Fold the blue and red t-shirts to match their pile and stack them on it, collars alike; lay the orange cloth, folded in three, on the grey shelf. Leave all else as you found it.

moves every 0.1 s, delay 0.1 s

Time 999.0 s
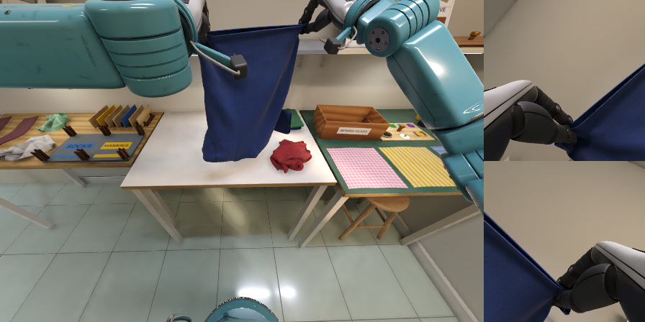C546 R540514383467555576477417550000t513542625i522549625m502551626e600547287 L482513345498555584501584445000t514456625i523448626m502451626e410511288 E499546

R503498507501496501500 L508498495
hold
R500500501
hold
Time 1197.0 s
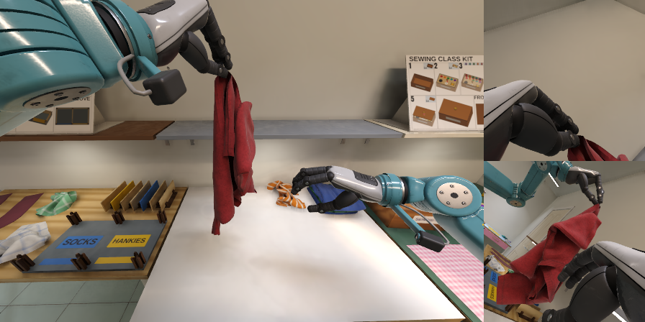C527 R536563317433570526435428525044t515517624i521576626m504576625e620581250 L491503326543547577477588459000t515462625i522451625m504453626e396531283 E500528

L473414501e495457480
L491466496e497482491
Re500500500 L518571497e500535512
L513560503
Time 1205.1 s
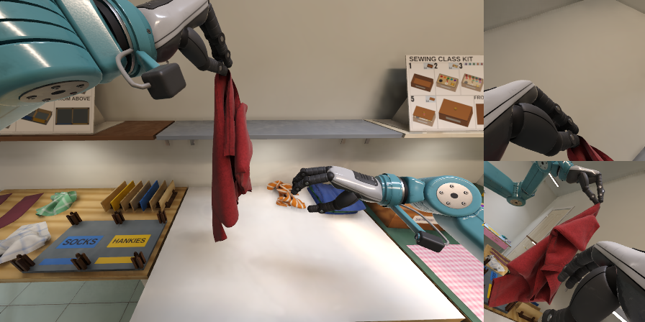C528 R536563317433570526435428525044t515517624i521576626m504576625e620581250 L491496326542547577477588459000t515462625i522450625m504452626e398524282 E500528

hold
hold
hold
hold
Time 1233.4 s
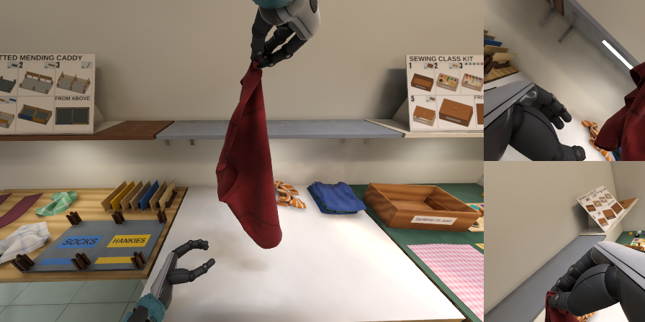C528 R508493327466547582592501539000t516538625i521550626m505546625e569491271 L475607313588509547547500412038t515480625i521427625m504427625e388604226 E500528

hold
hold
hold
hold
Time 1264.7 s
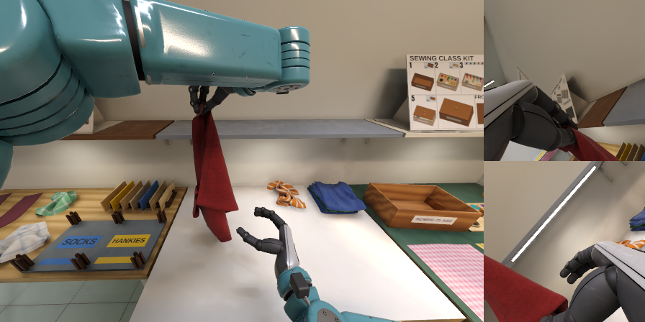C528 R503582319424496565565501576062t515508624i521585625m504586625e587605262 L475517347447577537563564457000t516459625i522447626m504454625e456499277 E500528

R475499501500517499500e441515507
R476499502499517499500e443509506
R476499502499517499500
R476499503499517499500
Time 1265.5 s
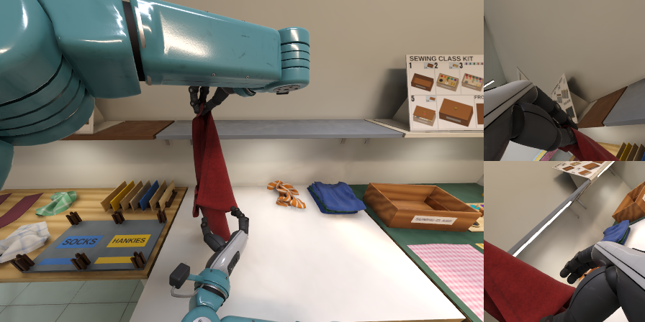C528 R483581324464499593593500536062t515508624i521585625m504586625e540605267 L475517347447577537563564457000t516459625i522447626m504454625e456499277 E500528

R481499523499505500500e477475517
R488500524499502500500e488480515
R494500519e495486511
R498500511e500492507
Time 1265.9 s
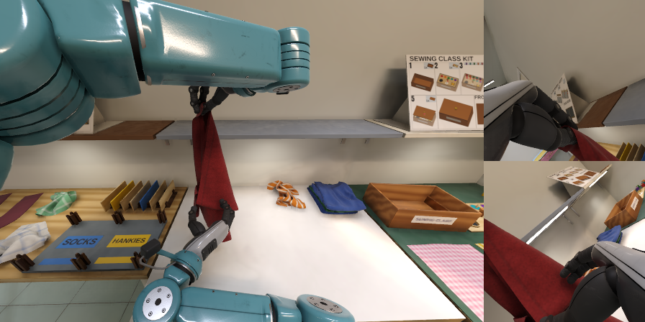C528 R476581333473500596596500527062t515508624i521585625m504586625e533596273 L475517347447577537563564457000t516459625i522447626m504454625e456499277 E500528

hold
hold
R500500500
hold
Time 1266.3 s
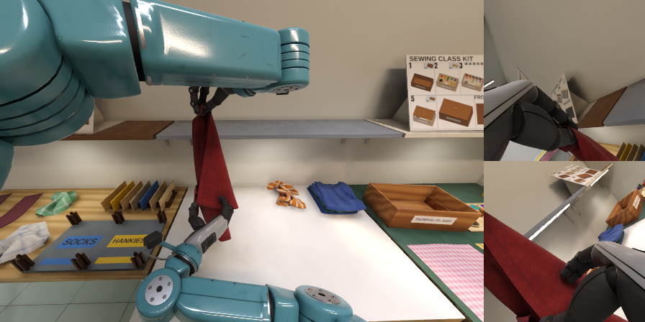C528 R476581334472501596596500528062t515508624i521585625m504586625e533595274 L475518347447577537563564457000t516459625i522447626m504454625e456499277 E500528

hold
hold
hold
hold
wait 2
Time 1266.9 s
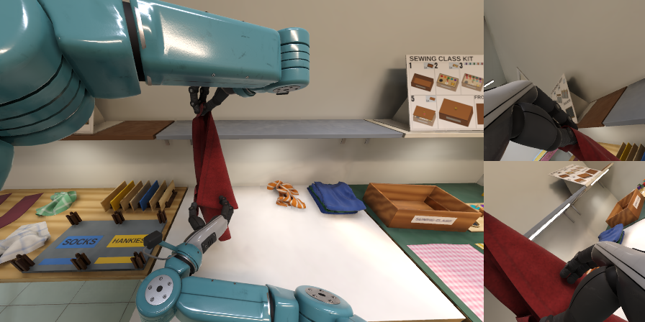C528 R476581335472501596596500528062t515508624i521585625m504586625e533595274 L475518347447577537563564457000t516459625i522447626m504454625e456499277 E500528

hold
hold
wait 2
R499500502
R498500504
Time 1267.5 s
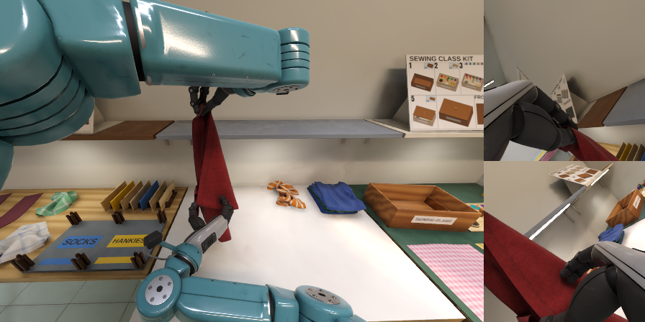C528 R476581335472501596596500528062t515508624i521585625m504586625e533595274 L475518347447577537563564457000t516459625i522447626m504454625e456499277 E500528

R497499507
R497499508
R497500509e498494504
R497500509e498492506
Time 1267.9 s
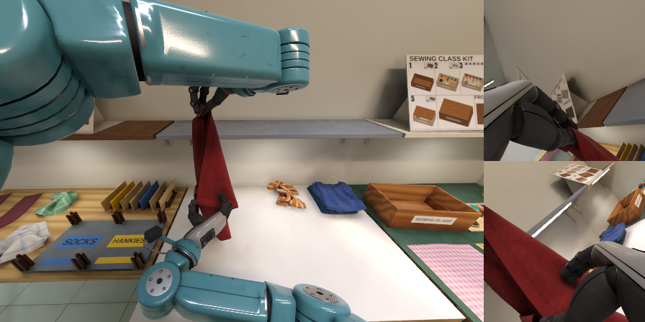C528 R474581338472501596596500528062t515508624i521585625m504586625e531594275 L475518347447577537563564457000t516459625i522447626m504454625e456499277 E500528

R497499508e498492506
R496499508e497492505
R497499507e497494503
R498500505
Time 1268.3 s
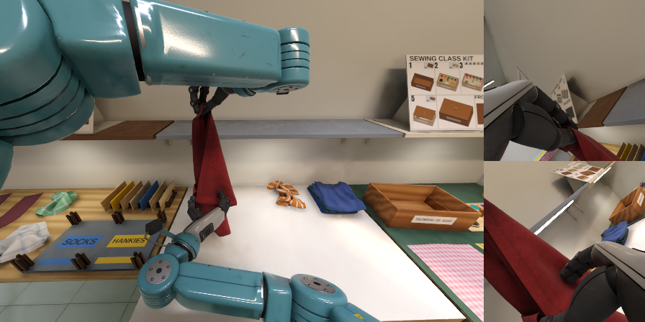C528 R473581342472501596596500528062t515508624i521585625m504586625e530590277 L475517347447577537563564457000t516459625i522447626m504454625e456499277 E500528

hold
hold
hold
hold
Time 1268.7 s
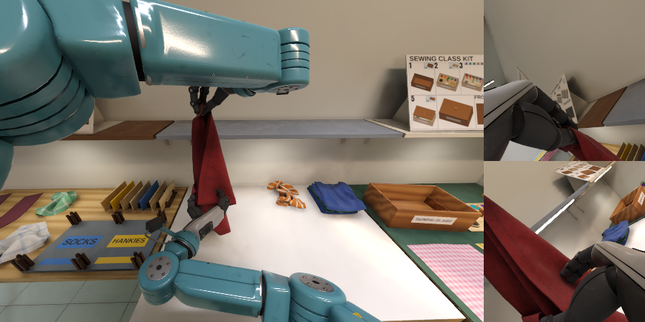C528 R473581342472501596596500528062t515508624i521585625m504586625e530590277 L475518347447577537563564457000t516459625i522447626m504454625e456499277 E500528

hold
hold
hold
hold
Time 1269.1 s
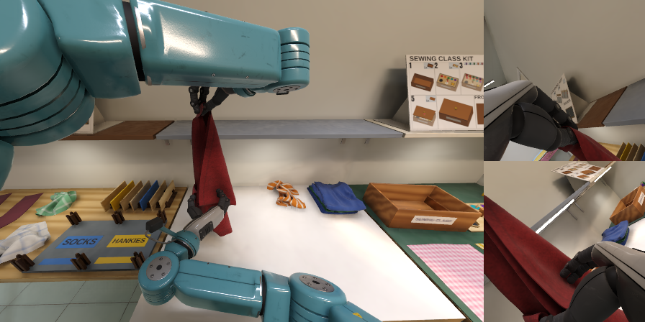C528 R473581342472501596596500528062t515508624i521585625m504586625e530590277 L475518347447577537563564457000t516459625i522447626m504454625e456499277 E500528

hold
hold
hold
hold
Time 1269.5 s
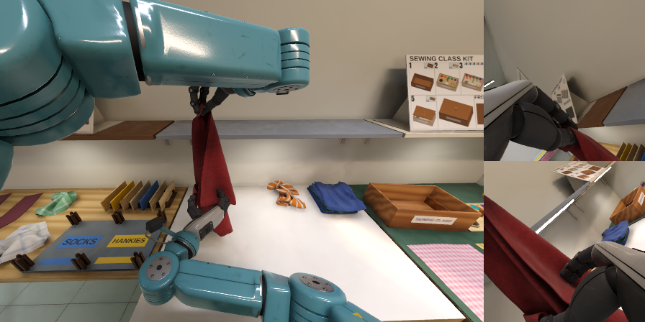C528 R473581342472501596596500528062t515508624i521585625m504586625e530590277 L475518347447577537563564457000t516459625i522447626m504454625e456499277 E500528

hold
hold
hold
hold
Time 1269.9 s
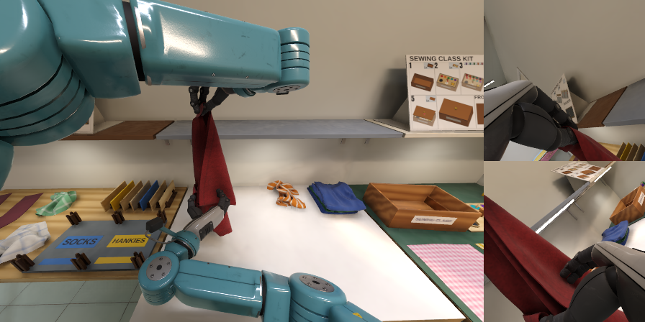C528 R473581342472501596596500528062t515508624i521585625m504586625e530590277 L475518347447577537563564457000t516459625i522447626m504454625e456499277 E500528

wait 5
R501499501t500497500i500503500m500502500
R502499503t500492500i500509500m500508500
R503500504t500490500i500510500m500510500
R503500505
R503499505
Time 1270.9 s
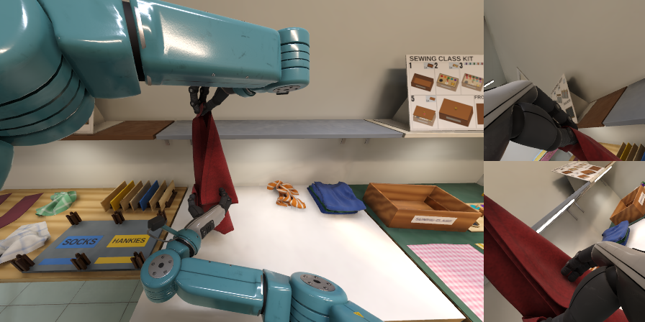C528 R474581343472501596596500528078t515501624i521594625m504594625e531590277 L475518347447577537563564457000t516459625i522447626m504454625e456499277 E500528

R503499505m500501500
R503500504
R502500503
hold
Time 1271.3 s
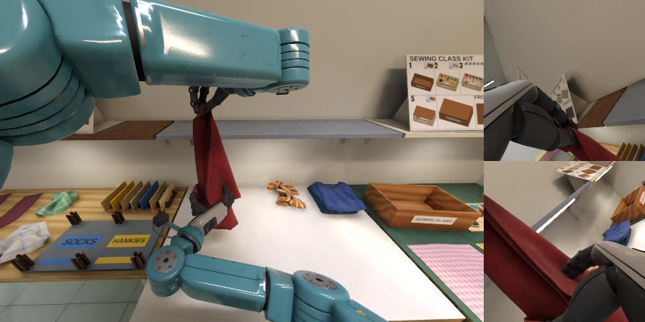C528 R475581345472501596596500528082t515498624i521595625m504596625e532590278 L475518347447577537563564457000t516459625i522447626m504454625e456499277 E500528

R501500500
hold
hold
hold
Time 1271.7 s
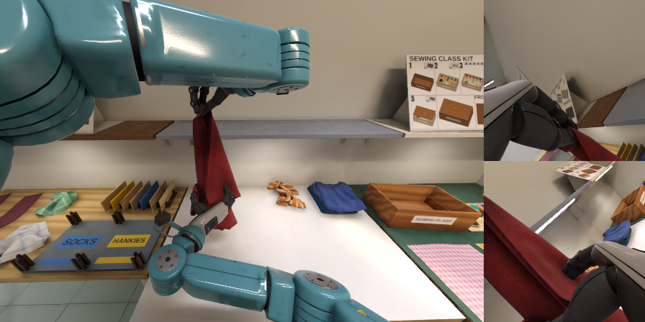C528 R475581346472501596596500528082t515498624i521595625m504596625e532590278 L475518347447577537563564457000t516459625i522447626m504454625e456499277 E500528

hold
hold
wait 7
R501500498t500502500i500498500m500499500
R502500496t500508500i500492500m500493500
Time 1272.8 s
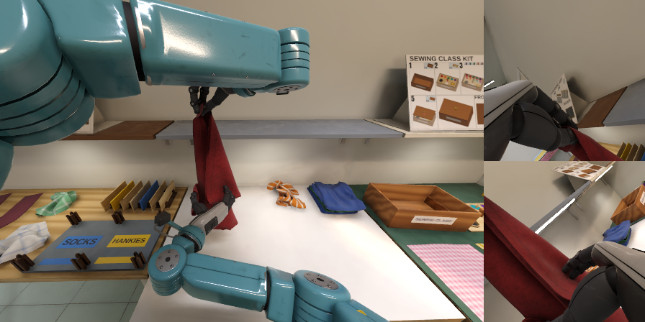C528 R475581345472501596596500528082t515498624i521595625m504596625e532590278 L475518347447577537563564457000t516459625i522447626m504454625e456499277 E500528

R504500496t500513500i500487500m500488500
R504500497t500513500i500487500m500488500
R504500499t500512500i500493500m500488500
R503500500t500504500i500495500m500495500
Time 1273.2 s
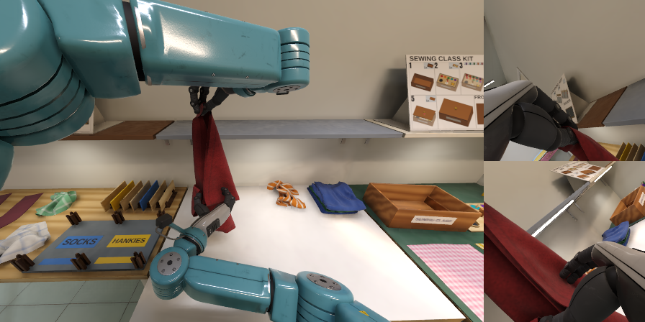C528 R477580344472501596596500528055t515512624i521581625m504582625e534591278 L475518347447577537563564457000t516459625i522447626m504454625e456499277 E500528

R503500500t500503500i500496500m500495500
R503500501t500503500m500499500
R504500501t501516498i500490499m500494499
R504500501t502527495i500483497m500491498
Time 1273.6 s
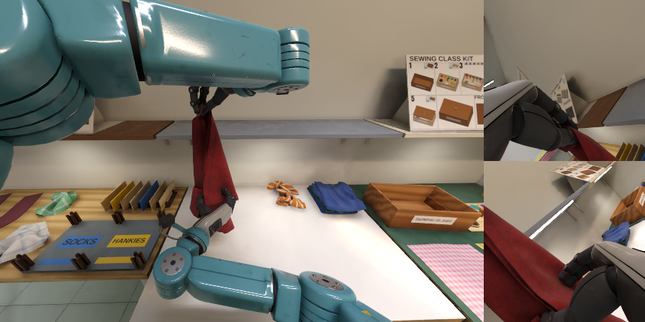C528 R479581344472501596596500528044t515518624i521576625m504578625e535592278 L475518347447577537563564457000t516459625i522447626m504454625e456499277 E500528

R503500501t502523495m500490498
R502500501t500510498i500492499m500493499
Rt499498501m500495501
R501500500t499493503i500502502
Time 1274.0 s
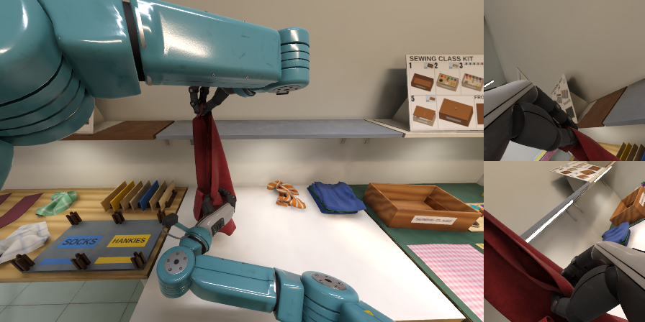C528 R479581345472501596596500528013t517537621i521562623m504568624e536592278 L475518347447577537563564457000t516459625i522447626m504454625e456499277 E500528

R501500500t499493502
Rt499495502
Rm500499500
Rt500497501
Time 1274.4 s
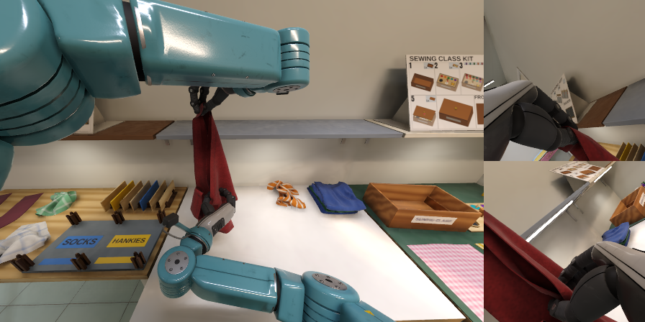C528 R480581345472501596596500528020t515530623i521564625m504566625e537592278 L475518347447577537563564457000t516459625i522447626m504454625e456499277 E500528

hold
Ri500501501
Rm500500501
Rt500499501
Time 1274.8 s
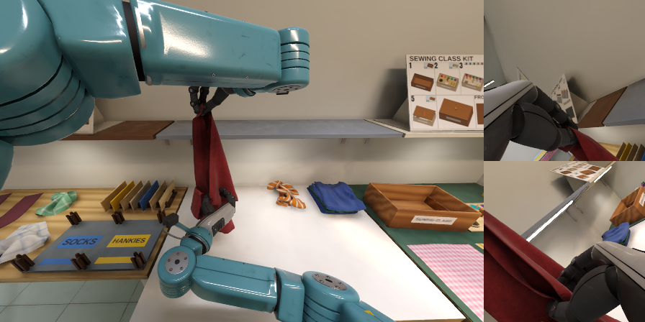C528 R480581345472501596596500528022t515529624i521565625m504565625e537592278 L475518347447577537563564457000t516459625i522447626m504454625e456499277 E500528

hold
Rm500499500
Rt500501500i500499500
Rm500498500
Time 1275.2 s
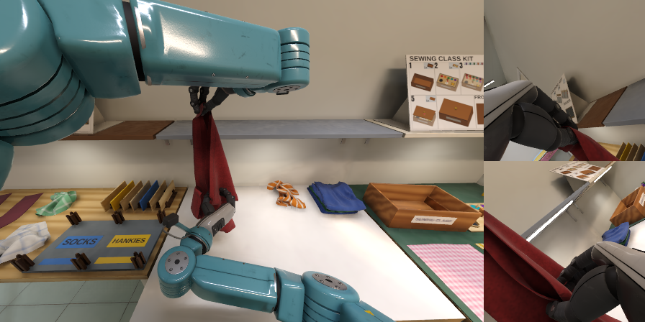C528 R480581345472501596596500528022t515528625i521565626m504565625e537592278 L475518347447577537563564457000t516459625i522447626m504454625e456499277 E500528

hold
Ri500499500
hold
hold
Rt500501500i500499500
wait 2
Rm500499500
